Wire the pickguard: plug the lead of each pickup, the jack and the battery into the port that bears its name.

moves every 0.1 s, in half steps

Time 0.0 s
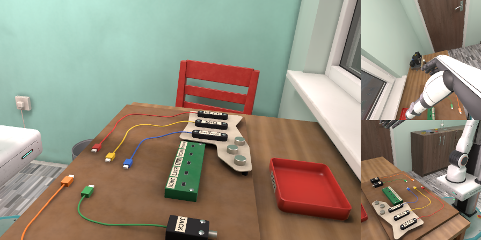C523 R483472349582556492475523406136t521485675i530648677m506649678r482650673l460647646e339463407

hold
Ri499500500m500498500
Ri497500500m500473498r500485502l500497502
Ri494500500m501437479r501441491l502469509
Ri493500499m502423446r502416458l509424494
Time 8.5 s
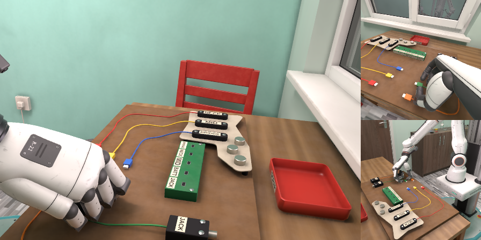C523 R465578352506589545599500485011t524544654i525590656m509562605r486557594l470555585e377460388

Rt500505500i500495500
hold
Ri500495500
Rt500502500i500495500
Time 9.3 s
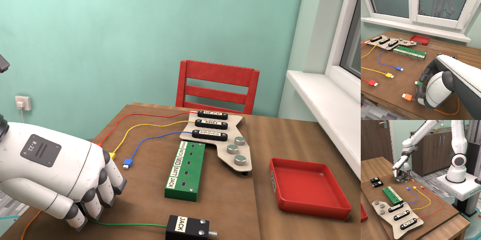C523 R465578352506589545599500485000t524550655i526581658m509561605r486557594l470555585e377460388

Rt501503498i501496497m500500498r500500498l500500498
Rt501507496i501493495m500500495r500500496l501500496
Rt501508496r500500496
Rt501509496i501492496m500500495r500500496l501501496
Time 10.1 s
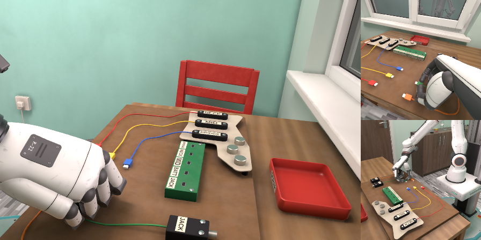C523 R465578352506589545599500485000t524551654i526580657m509562595r486557585l470557577e377460388

R500498500499498499500m500500496r500501496l500501497
R501492501493492493500m500500496r499501496l500501497
R503482503486482486500
R506478503480476483500m500502498r499502498l500501498
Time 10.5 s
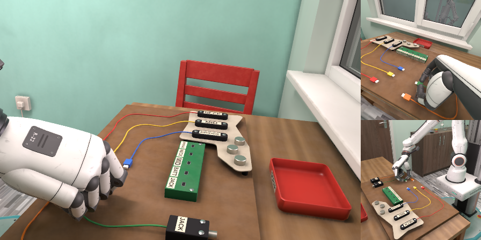C523 R466576352509592539600493495000t524551654i526580657m509562591r486558581l469558573e376460389

R510478502479476481500
R513478504479476481500
R516480504480478480500m500501499r500502499
R518482504480478480500
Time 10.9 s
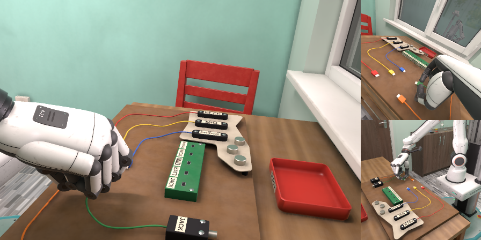C523 R470572352517595525597479515000t524551654i526580657m509564589r486560580l469559572e374459392

R520482506480478480500
R523484506479478481500
R525486506479478481500
R527486505480478480500
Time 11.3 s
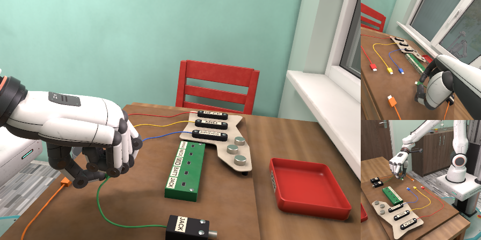C523 R475569353525596513590472534000t524551654i526580657m509564589r486561579l469559572e374459393

R528486506479478479500
R530488507479478479500
R530490507480480480500
R530490507479480479500
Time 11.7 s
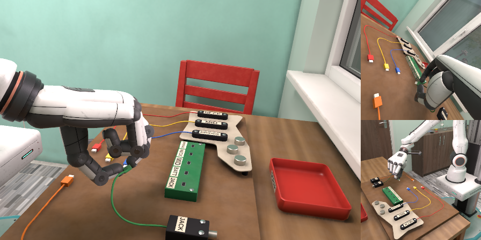C523 R483566354538592503578466553000t524551654i526580657m509564589r486561579l469559572e375459392

R530490507479480479500
R530492505479480479500
R530494505479480479500
R531496506479480479500
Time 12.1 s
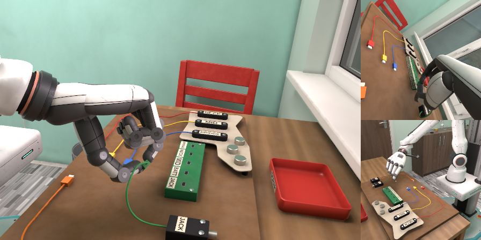C523 R491564355554584494560466572000t524551654i526580657m509564589r486561579l469559572e377460391

R531496506478480477500
R528498506478480477500
R527498507478482477500
R525498506478482477500
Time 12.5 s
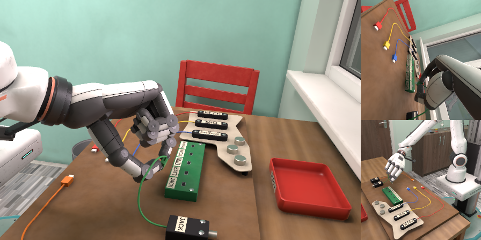C523 R499563356569572489543472586000t524551654i526580657m509564589r486561579l469559572e381461388

R524500505476482478500
R523502503476482478500
R520504503478482477500
R518506502478482477500
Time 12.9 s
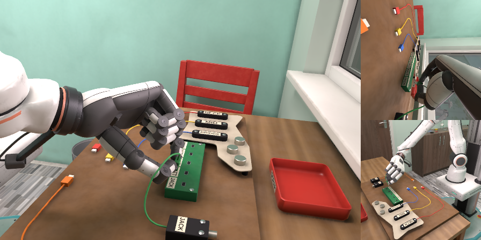C523 R504563356580559487529481594000t524551654i526580657m509564589r486561579l469559572e385462385

R517506503478482477500
R514508503482486481500
R510510502487492487500
R506506500494496494500
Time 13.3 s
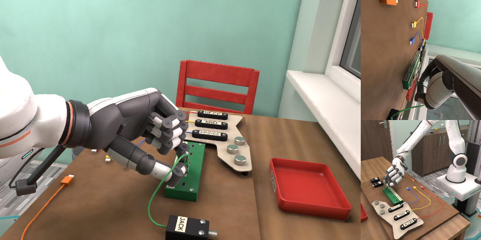C523 R508564357588545489516493598000t524551654i526580657m509564589r486561579l469559572e389464382

R501502501499498499500
hold
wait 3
R499498499
hold
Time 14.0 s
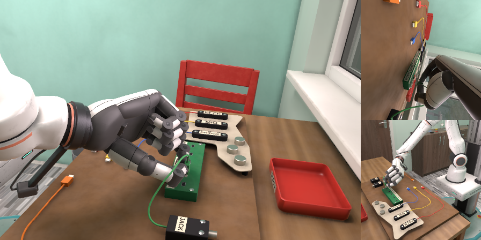C523 R508564357589545489516493598000t524551654i526580657m509564589r486561579l469559572e390464381

R497498500
hold
hold
R496504499
R493508496
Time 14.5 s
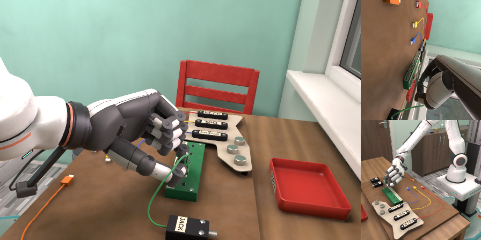C523 R508565357589545489516493598000t524551654i526580657m509564589r486561579l469559572e390464381

R494510497
R497510500
R499510499
R499510499
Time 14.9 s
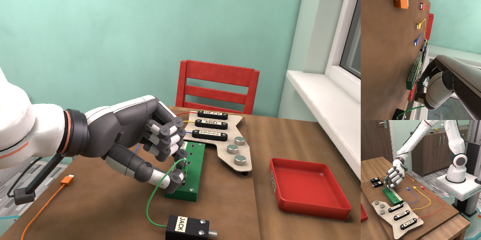C523 R507567356589545489516493598000t524551654i526580657m509564589r486561579l469559572e391465380

R499508499
R499504501
hold
R500500503
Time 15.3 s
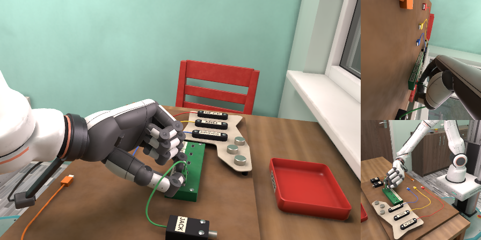C523 R507568356589545489516493598000t524551654i526580657m509564589r486561579l469559572e391465379

R501502504
hold
R500500506
hold
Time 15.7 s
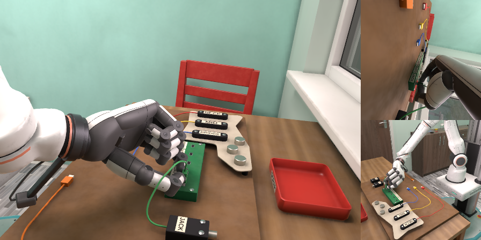C523 R507569357589545489516493598000t523551654i526580657m509564589r486561579l469559572e392465379

R501500504
hold
hold
R499500499
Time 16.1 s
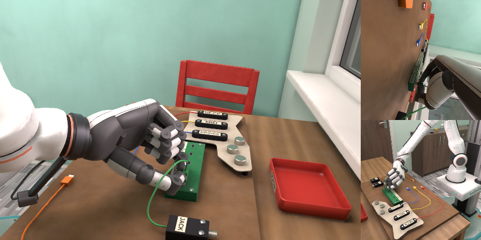C523 R508569357588545489516493598000t523551654i526580657m509564589r486561579l469559572e392465379

hold
R499500499
R499502499
hold
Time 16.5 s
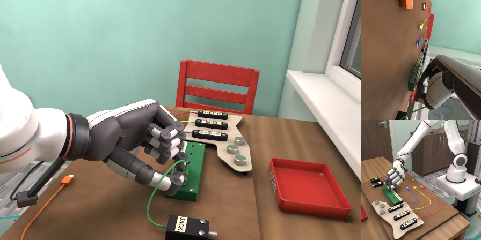C523 R507569357589545489516493598000t523551654i526580657m509564589r486561579l469559572e392465379

R499500499
hold
Rt502509496i502490495
Rt503515493i503485492m500500501
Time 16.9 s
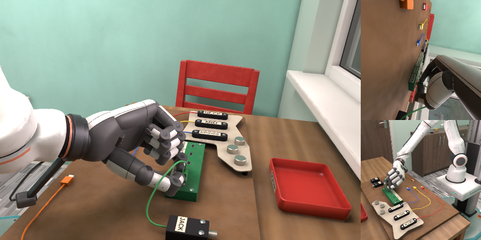C523 R507569357589545489516493598000t523551654i526580657m509564589r486561579l469559572e392465379

R500502500t503516493i503484491
hold
R500502500m500500499
Ri503483491
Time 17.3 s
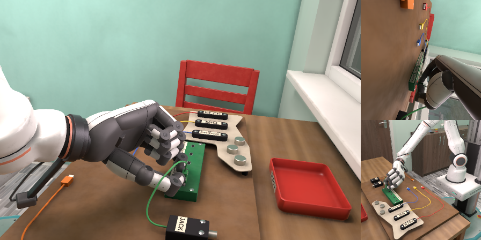C523 R507569357589545489516493598000t523551654i526581657m509564590r486561579l469559572e392465379

R500504500
hold
hold
hold
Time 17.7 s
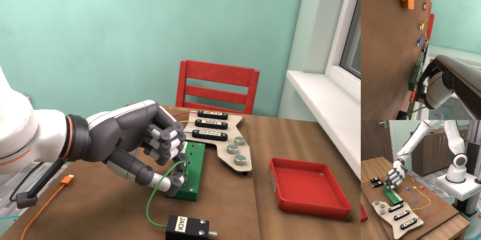C523 R507569357589545489516493598000t523551654i526580657m509564589r486561579l469559572e392465379

R499506499t505523488i505476486m500500501
Rt505527486i506474483
R499506499t505527485i506473482
R499506499t506527485
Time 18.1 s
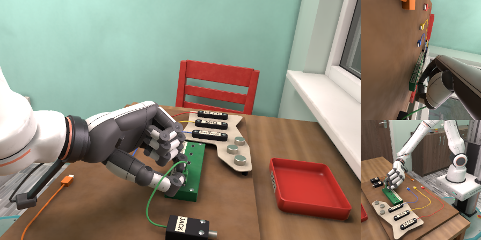C523 R507570357589545489516493598000t522552654i526581658m509564590r486561579l469559572e392465379

R500508497i506472481m500500499
hold
hold
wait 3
R499506499
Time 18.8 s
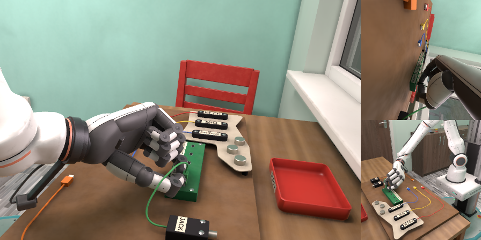C523 R507570357589545489516493598000t522552654i526581658m509564589r486561579l469559572e392465379

hold
R499508499
hold
hold
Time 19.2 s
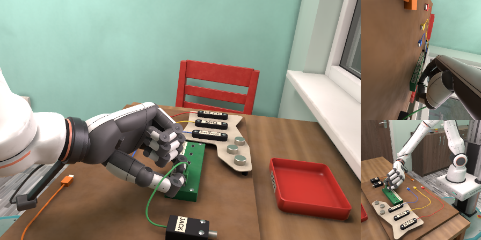C523 R507570357589545489516493598000t522552654i526581658m509564589r486561579l469559572e392465379

R500510497
R500512497
R499514499
hold
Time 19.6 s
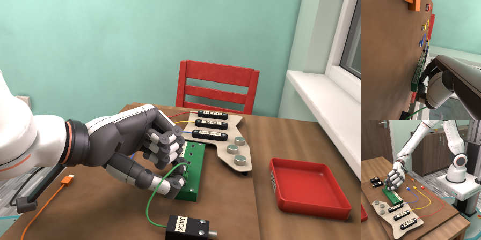C523 R507571357589545489516493598000t521552654i526581658m509564589r486561579l469559572e393466378

R501508499
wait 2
R501506499t507524487i505475483m500500502r500500501l500500501
R501502499t505512494i502487491m500498507r500497504l501498505
Rt504497499i500503497m500496512r500499507l501497510
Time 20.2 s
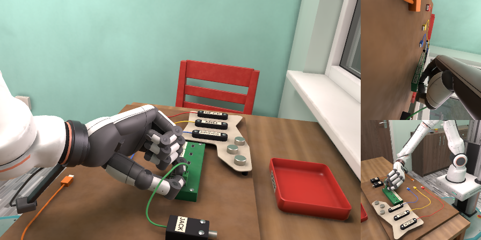C523 R507571357589545489516493598000t521552654i526581658m509563593r486559582l469558575e393466378

R500498500t504491501i499509499m500499510r500498508l500499507
R499496501t503490501i499510499m500500506r500499505l500499504
Rt501491502m500500503r500500503l501500502
R499498499t501494501i499501500m500500503r500500503l501500502
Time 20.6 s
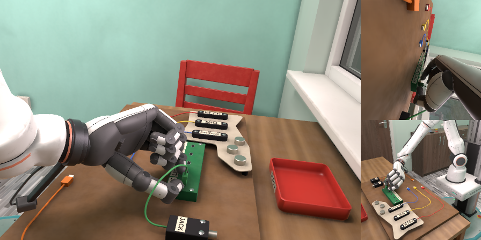C523 R507571357588545489516493598011t524543654i525591656m509561602r486558589l469556582e393466378

Ri500499501m500500503r500500503l501500502
Rm500501503r500500503l500500502
Rt501499501r500499502
R499498501501502501500t501500501r500499502l501499501
R490492501508506509500t501501501l501499501
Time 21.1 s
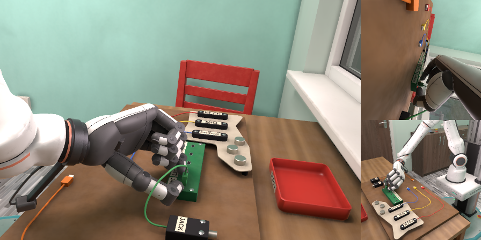C523 R507571357588546489517492598014t524541655i525590657m509562605r486557593l469556584e392465379

R479486501517512514500
R473482501521516519500t500502500
R470484501524516522500
R467486498524518522500t499502499
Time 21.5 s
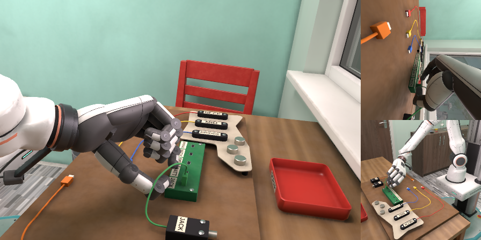C523 R501568357580559488529481594012t525542655i525590657m509562605r486557594l470555585e386463383

R466486497524518522500
R466486497524518522500
R466486497524518522500
R465488495521518521500
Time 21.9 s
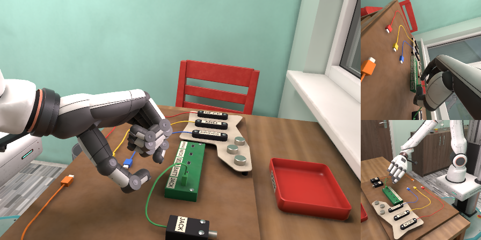C523 R493566356567573490546470584011t524544655i525590657m509562605r486557594l470555585e380461388

R463490494521520521500
R465492495524520522500
R463492494524520522500
R465492492522520520500
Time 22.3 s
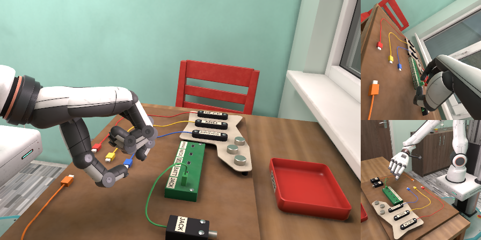C523 R484565355553584495563465569011t524544655i525590657m509562605r486557594l470555585e375459393

R465494492521520521500
R465496492521520521500
R463496494522520520500
R463498494522520520500
